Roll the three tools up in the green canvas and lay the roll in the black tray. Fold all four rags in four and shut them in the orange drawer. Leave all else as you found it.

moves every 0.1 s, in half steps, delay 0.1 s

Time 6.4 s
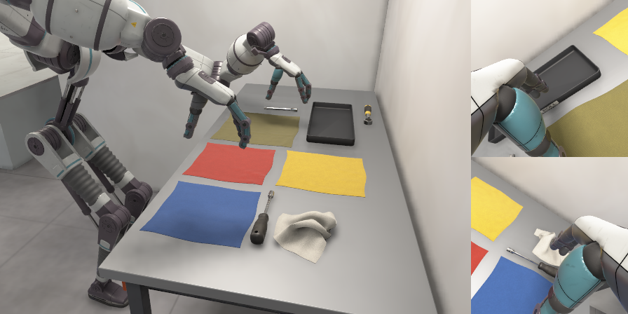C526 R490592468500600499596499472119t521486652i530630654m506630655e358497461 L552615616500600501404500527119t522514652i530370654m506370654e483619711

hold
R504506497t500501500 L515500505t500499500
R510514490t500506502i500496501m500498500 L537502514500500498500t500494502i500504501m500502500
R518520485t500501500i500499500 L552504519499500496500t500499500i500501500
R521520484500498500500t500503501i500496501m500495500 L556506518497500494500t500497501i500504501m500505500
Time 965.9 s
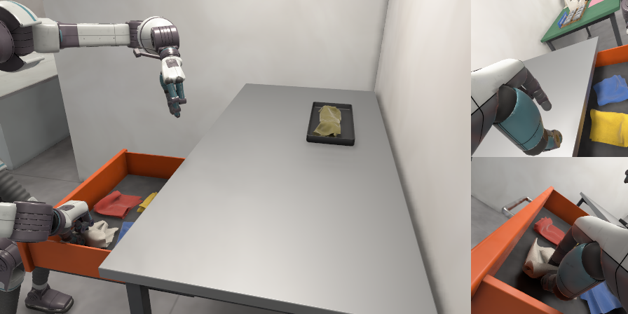C526 R395670467506596527523473593000t522549652i525570654m509556579e294581391 L453604546507598484462517591023t521472653i523412655m509446593e398567684

hold
hold
R501488508500500502500
R503476518499500504500
R506468521497500505500
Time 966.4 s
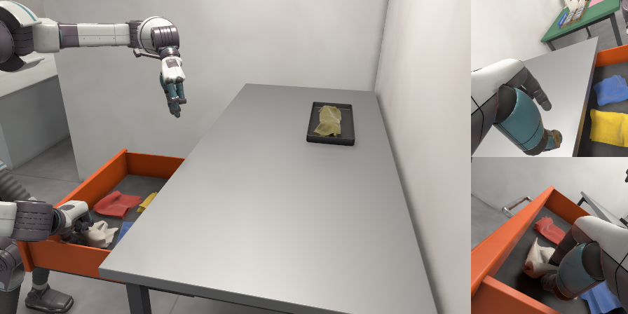C526 R395669468506596526523473594000t522549652i525570654m509556579e294581391 L453604546507598484462517591023t521472653i523412655m509446593e398567684

R506468519497500505500
R505468517499500506500
R505470515499500506500
R505468517498500509500
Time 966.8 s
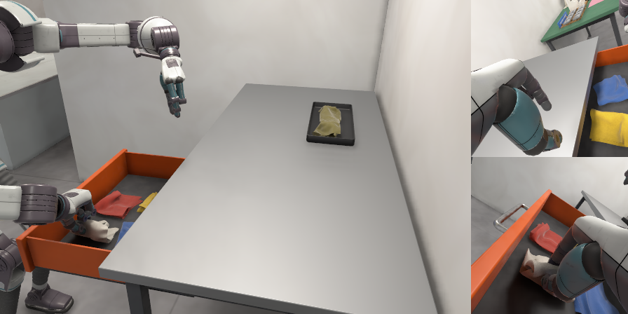C526 R396663472502597525524476594000t522549652i525570654m509556579e296579391 L453604546507598484462517591023t521472653i523412655m509446593e398567684

R505466517494498513500e527484501
R508464519495498515500e535482504
R510462519495498515500
R507466515493498518500
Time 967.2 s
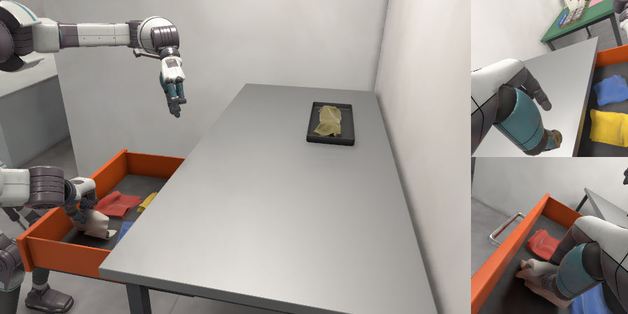C526 R397656475494597522525480595000t522549652i525570654m509556579e301577391 L453604546507598484462517591023t521472653i523412655m509446593e398566684

R506466513493498516500
R506468511495498515500
R505472507495498515500
R505474505493496518500
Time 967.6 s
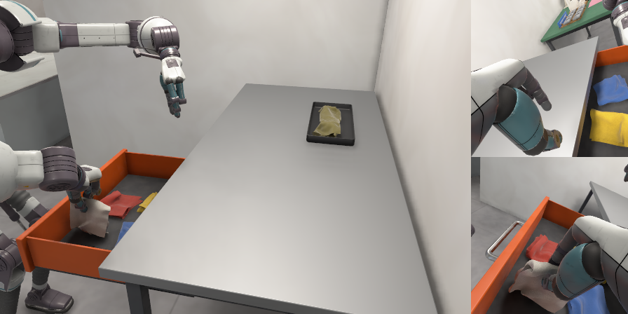C526 R398649478483597517526487596000t522549652i525570654m509556579e308575392 L453604546507598484462517591023t521472653i523412655m509446593e398566684

R505476503491494520500
R507478503492494522500
R507480503492494524500
R506480501492492522500e550486515
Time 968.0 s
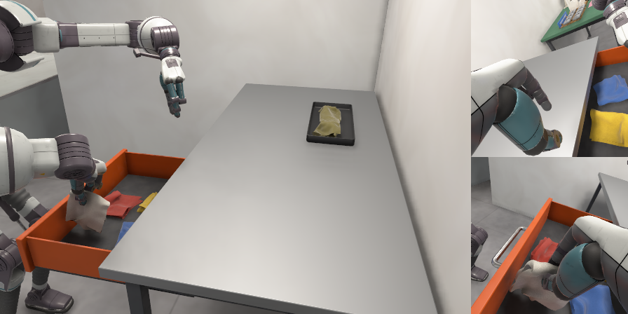C526 R398644479470595511524496597000t522549652i525570654m509556579e316573394 L453604546507598484462517591023t521472653i523412655m509446593e398566684

R506482501492492522500
R506482501492492522500
R506484501492494522500
R508484501492494522500
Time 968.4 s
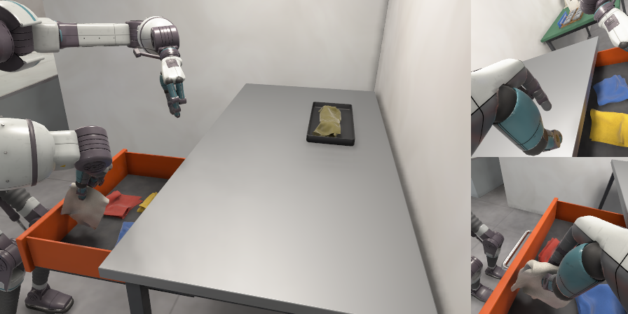C526 R398640479455589505519504598000t522549652i525569654m509556579e326571398 L453604546507598484462517591023t521472653i523412655m509446593e398566684

R507486503492492522500
R507488503492492522500
R506490501492494522500
R508492501492494522500
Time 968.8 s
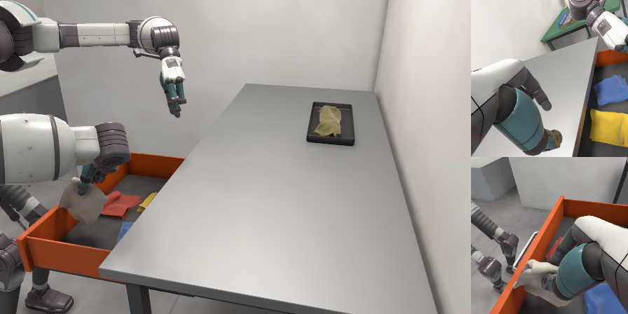C526 R399636478442581497513512598000t522549652i525569654m509556579e335570402 L453604546507598484462517591023t521472653i523412655m509446593e398566684

R506494501494492521500e543494525
hold
R502498502497498505500
hold
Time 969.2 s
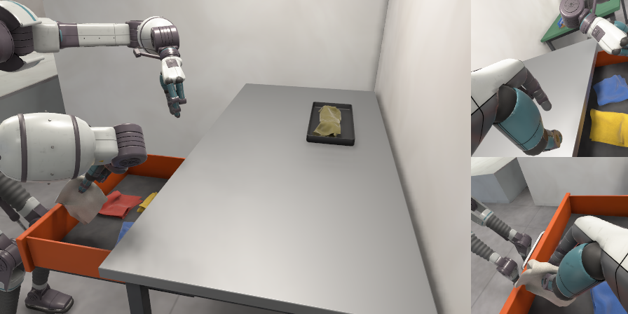C526 R400635479432573492507517598000t522549652i525569654m509556579e343570406 L454604546507598484462517591023t521472653i523412655m509446593e398566684

hold
hold
hold
hold
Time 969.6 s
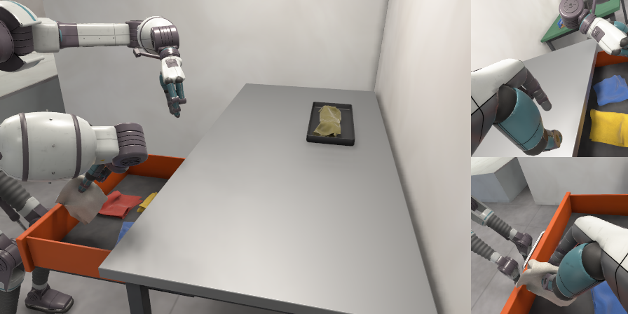C526 R400634478431572491507519598000t522549652i525569654m509556579e343570406 L453604546507598484462517591023t521472653i523412655m509446593e398566684

hold
hold
hold
hold
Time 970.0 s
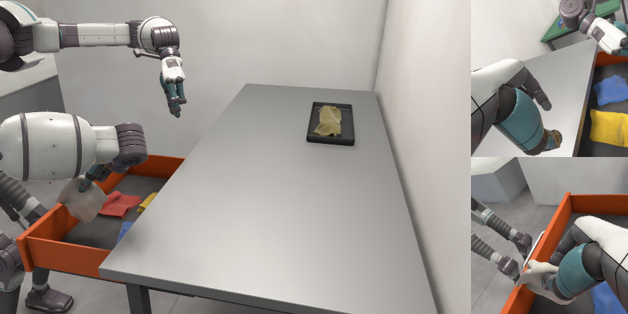C526 R400634478431572491507519598000t522549652i525569654m509556579e343569406 L453604546507598484462517591023t521472653i523412655m509446593e398566684

hold
hold
hold
hold
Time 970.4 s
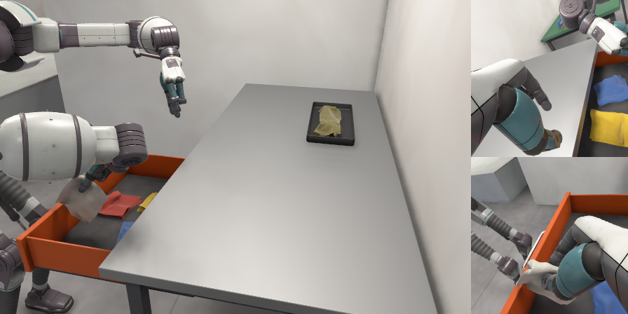C526 R400634478431572491507519598000t522549652i525569654m509556579e343569406 L453604546507598484462517591023t521472653i523412655m509446593e398566684

hold
hold
hold
hold
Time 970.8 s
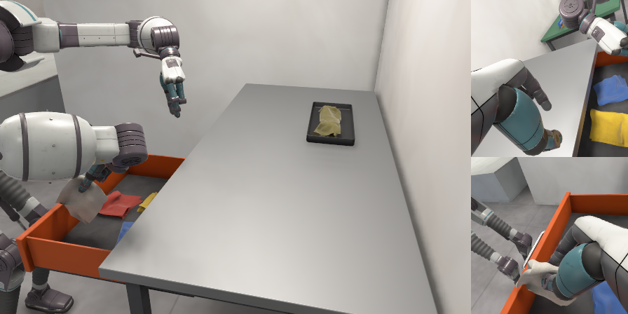C526 R400634478431572491507519598000t522549652i525569654m509556579e343569406 L453604546507598484462517591023t521472653i523412655m509446593e398566684

hold
hold
hold
hold
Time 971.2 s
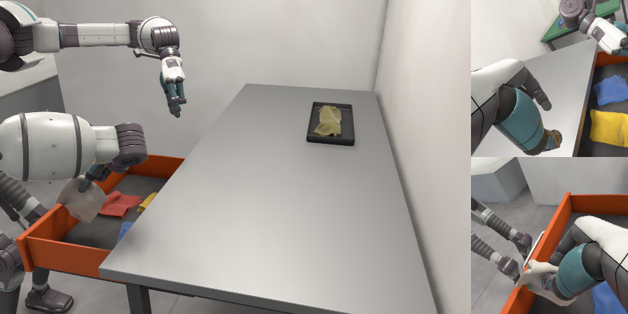C526 R400634478431572491507519598000t522549652i525569654m509556579e343569406 L453604546507598484462517591023t521472653i523412655m509446593e398566684

hold
hold
hold
hold
